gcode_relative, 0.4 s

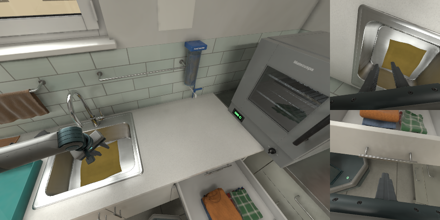R -17 -506 656, 54 20 -82, 34 -94 0, 0. L 448 355 1031, 32 1 -95, -73 65 -24, 39. Base. Head 3 45. Camera 132 4 1669, 71 4 -71, 5 -100 0

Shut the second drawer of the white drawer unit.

T1 G91 G1 X10.6 Y3.5 Z-2.7
